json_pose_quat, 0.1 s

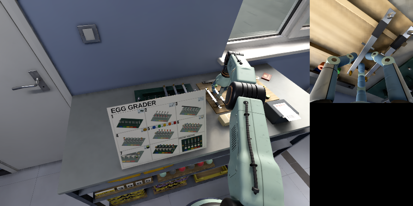R 603 -382 35, 1 -1 -100, 0 100 -1, 24, tips 0 -20 147, 17 10 147, -17 10 147. Base. Head -15 48. Camera 45 190 704, 65 -17 -74, -26 -97 0
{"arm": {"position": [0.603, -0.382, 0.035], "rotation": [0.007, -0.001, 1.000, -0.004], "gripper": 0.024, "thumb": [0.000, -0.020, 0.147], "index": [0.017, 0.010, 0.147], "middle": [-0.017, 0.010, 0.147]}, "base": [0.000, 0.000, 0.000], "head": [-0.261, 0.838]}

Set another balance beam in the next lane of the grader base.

{"arm": {"position": [0.603, -0.382, 0.033], "rotation": [0.008, -0.001, 1.000, -0.004], "gripper": 0.015, "thumb": [0.000, -0.014, 0.147], "index": [0.012, 0.007, 0.147], "middle": [-0.012, 0.007, 0.147]}}
